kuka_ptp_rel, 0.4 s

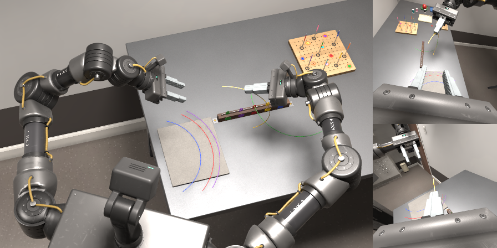R joints 101 38 -109 65 -18 68 -109, 652 -180 1073, -9 92 -37, 100 9 0, 0. L joints 86 28 -55 105 -71 -1 -83, 563 16 1105, 27 -75 -60, -94 -34 0, 40. Torso joints 671. Base. Camera -308 -214 2483, 48 12 -87, 26 -96 2

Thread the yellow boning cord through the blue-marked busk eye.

R: PTP_REL {A1 0.26, A2 5.02, A3 2.66, A4 0.91, A5 -1.33, A6 -11.29, A7 4.90}
L: PTP_REL {A1 1.01, A2 1.53, A3 -1.24, A4 1.13, A5 1.04, A6 1.10, A7 0.78}
SET_torso({t1 -1.7})
